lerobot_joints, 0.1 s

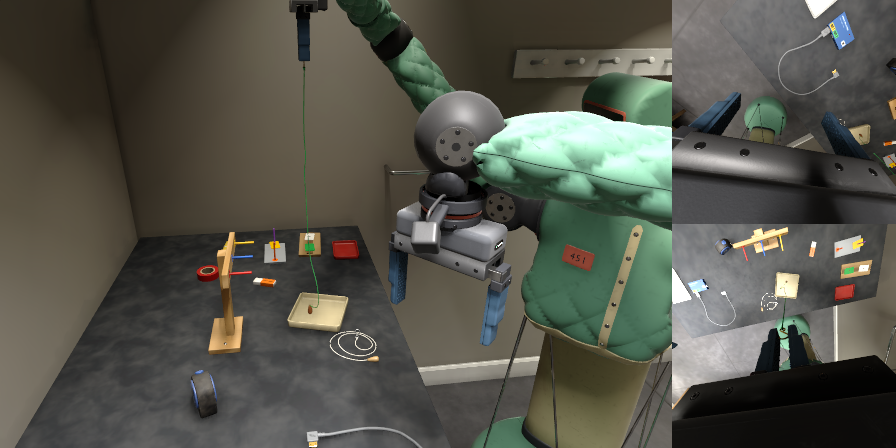R joints 2 133 25 90 -44 111 -122, 543 -519 623, -1 -1 -100, -65 -76 1, 13. L joints 118 19 -94 83 -65 98 -115, 781 -55 369, 0 0 -100, 0 -100 0, 110. Torso joints 555. Camera 1196 155 684, -68 -61 -41, -67 74 0
{"right_j1.pos": 2.3, "right_j2.pos": 133.1, "right_j3.pos": 25.3, "right_j4.pos": 89.7, "right_j5.pos": -44.2, "right_j6.pos": 110.7, "right_j7.pos": -121.8, "right_grip.pos": 12, "left_j1.pos": 117.8, "left_j2.pos": 19.0, "left_j3.pos": -93.9, "left_j4.pos": 83.4, "left_j5.pos": -64.7, "left_j6.pos": 98.0, "left_j7.pos": -114.7, "left_grip.pos": 100, "t1.pos": 555.1}

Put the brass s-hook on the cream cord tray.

{"right_j1.pos": 3.3, "right_j2.pos": 132.6, "right_j3.pos": 25.2, "right_j4.pos": 95.5, "right_j5.pos": -43.7, "right_j6.pos": 107.9, "right_j7.pos": -117.9, "right_grip.pos": 8, "left_j1.pos": 117.8, "left_j2.pos": 19.1, "left_j3.pos": -93.8, "left_j4.pos": 83.5, "left_j5.pos": -64.7, "left_j6.pos": 98.0, "left_j7.pos": -114.7, "left_grip.pos": 100, "t1.pos": 555.1}
